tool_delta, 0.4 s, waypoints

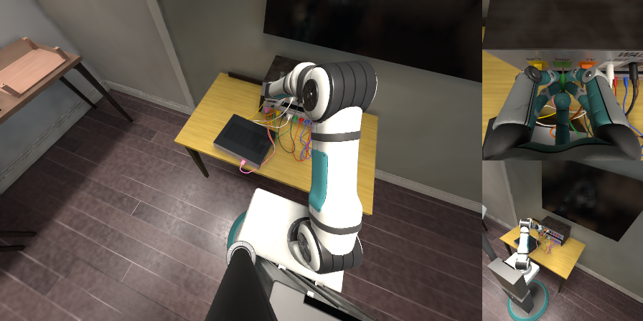R 199 680 704, 25 74 63, 33 54 -77, 20, tips 0 -22 147, 21 -7 147, 9 7 144, 12 -17 93, -9 -5 144. Base. Camera 1637, 0 91 42, 100 0 0

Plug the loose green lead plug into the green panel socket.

R503494506500499500485t500500500i500501500m489490491r500500501l513507491 B500500500
